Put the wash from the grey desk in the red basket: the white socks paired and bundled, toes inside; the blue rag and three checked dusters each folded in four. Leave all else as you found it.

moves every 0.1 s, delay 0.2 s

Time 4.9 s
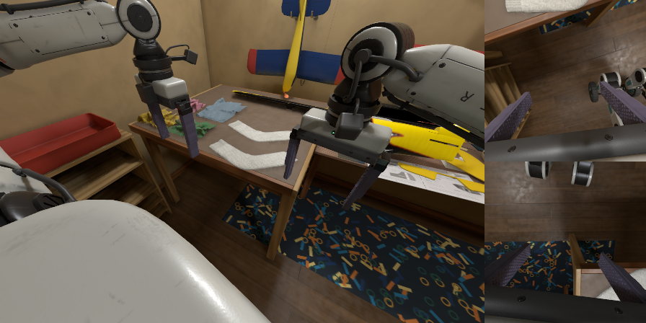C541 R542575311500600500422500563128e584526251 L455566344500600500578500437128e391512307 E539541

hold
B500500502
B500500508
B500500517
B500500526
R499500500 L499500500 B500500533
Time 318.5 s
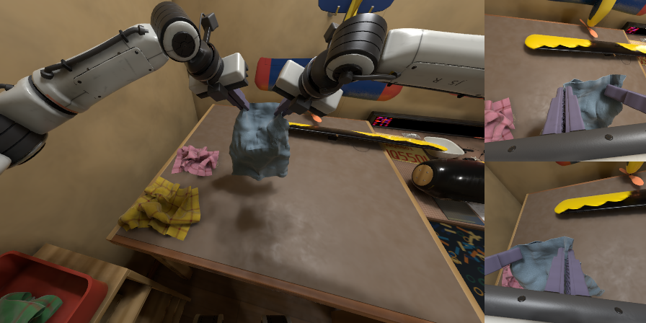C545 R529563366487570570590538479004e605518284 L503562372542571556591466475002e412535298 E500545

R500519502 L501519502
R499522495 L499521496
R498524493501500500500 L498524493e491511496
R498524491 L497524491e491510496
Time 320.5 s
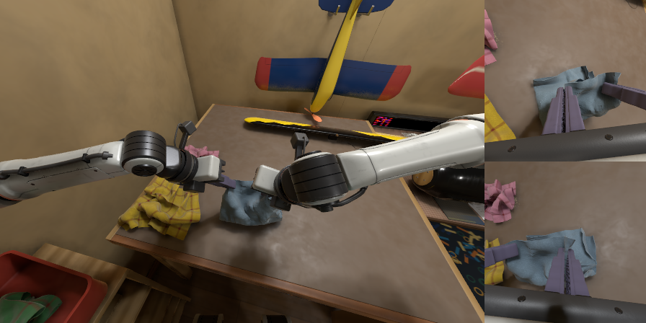C545 R516603314489588546594524477004e597530291 L491601320550581532587456476002e385553279 E500545

R491510462490498498500e484503508 L491510461490505499500
R491510463490498498500e485504508 L492510463491505499500
R492509466490498498500 L492509467492504500500
R494507472492499499500 L493507472493503500500
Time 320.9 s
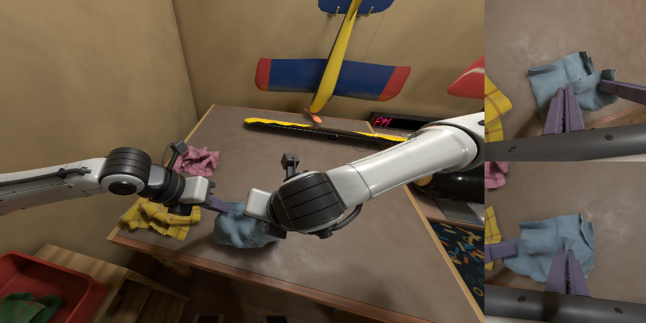C545 R512609295490595531596517478004e590532295 L487607301552584515584452477002e380553272 E500545

R495506478494499499500 L495506477494503500500
R497503488496500499500 L498503487
hold
R500500500
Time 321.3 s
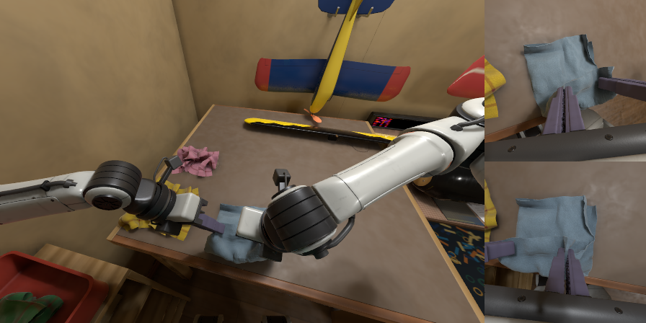C545 R510611287492597523596514477004e585534297 L485609293553585508584450477002e377553269 E500545

hold
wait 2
R500501506498499501500 L500502506498501500500
R500503512495499501500 L500503512496503501500
R501504517494499501500 L500504517494503502500
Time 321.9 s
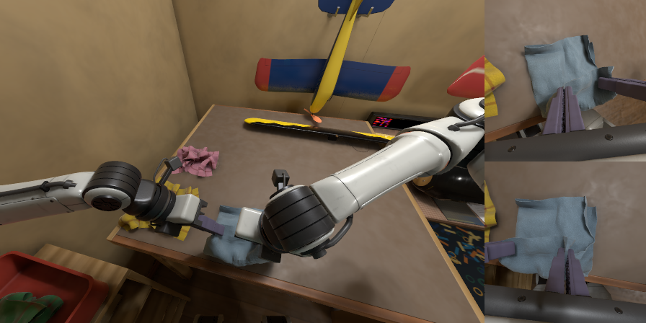C545 R510611289491597521596514477004e587534297 L485610295552585505583450477002e377553269 E500545

R501505518494499502500 L501505518494503502500
R501507517494499502500 L502506517495503501500
R502508517494499501500 L502507517496503501500
R502509517495499501500 L501509517496503501500
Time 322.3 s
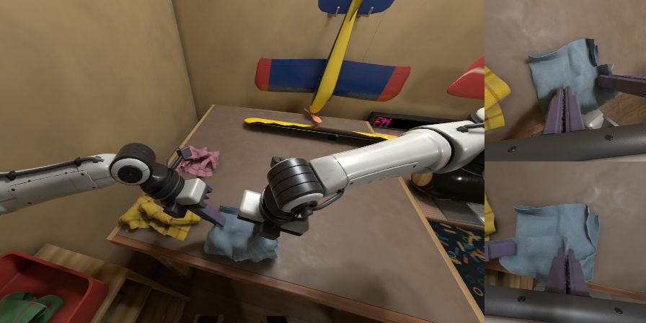C545 R510613296488599512596514477004e592537294 L485612301551586496584450477002e382554275 E500545

R502510516495500501500 L502509516496502501500
R502509513496500501500 L502509514496502501500
R502506511498499501500 L501507511497502501500
R501504506 L500504506
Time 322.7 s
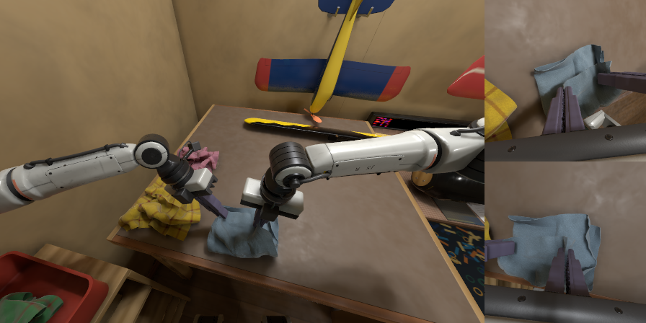C545 R511617303487599505596514477004e594540293 L486616308549586488583450477002e388556280 E500545

R500501502500500500500
L500500500
hold
hold
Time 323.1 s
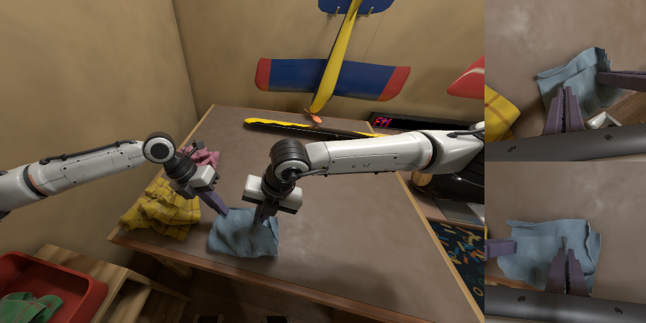C545 R512618304486599504596514477004e594540293 L486617310548587487583450477002e389557281 E500545

R500505505499500498500 L500506502
R501510510498500496500 L500512504
R502514512498500494500 L500515505
R502515512499500494500 L500515504
R501514509500500495500 L500514504
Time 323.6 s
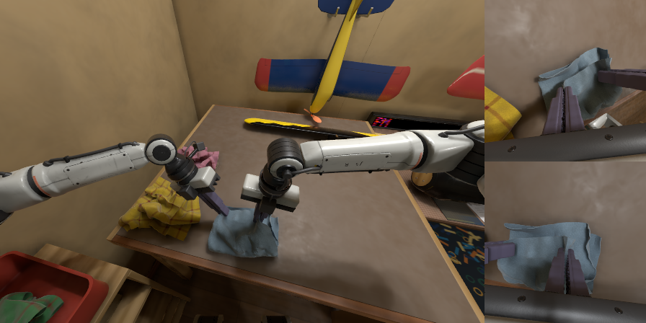C545 R512622308492600501597508477004e590542295 L486621311548586486583450477002e390559281 E500545

R501513506500500496500 L500512503
R501512504499500496500 L499510502
R500510502e491502503 L500508503
R500506501500500498500e495499502 L501505506
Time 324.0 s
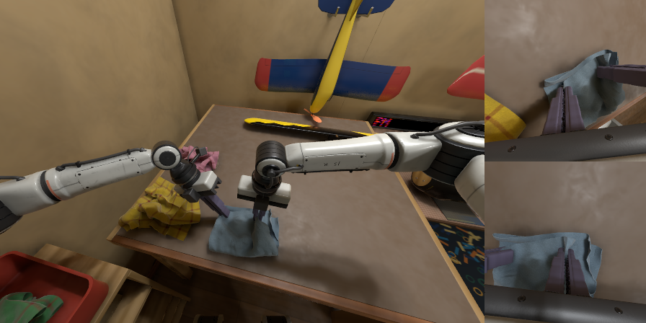C545 R512628311499600500597501477004e585544297 L486626313548586487583450477002e391561281 E500545

L501503509
L501502511
L501502511
L501501507
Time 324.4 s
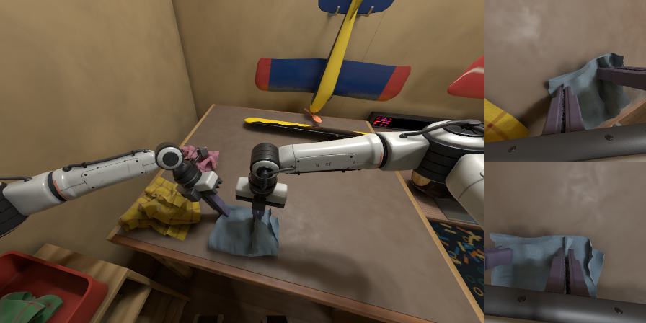C545 R512629311500600500597500477004e583543298 L487628316548586486583450477002e393562282 E500545

hold
hold
hold
R503501499500500501507
